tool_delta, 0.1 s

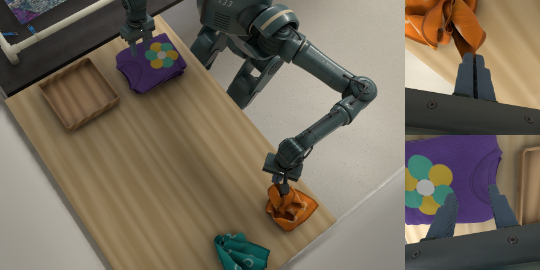R -162 1319 909, 1 98 -18, -73 -11 -67, 40. L 294 1382 467, -2 100 -7, -94 0 33, 2. Base. Camera 2298, 4 91 41, 100 -4 0

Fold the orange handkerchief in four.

R500500500 L504507469499503511498
